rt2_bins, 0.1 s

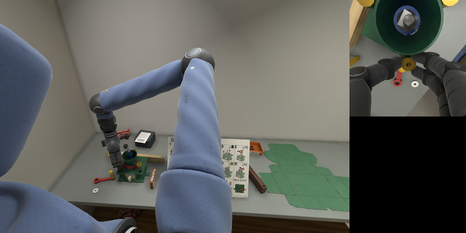R 581 188 137, 0 0 -100, -84 -54 0, 14, tips 0 -21 177, 15 15 178, -15 17 178. Base. Camera 10 -239 798, 84 16 -51, 19 -98 -1

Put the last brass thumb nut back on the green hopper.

0 128 128 128 128 128 128 229 128 117 132 128 138 131 128 135 130 128 128 128
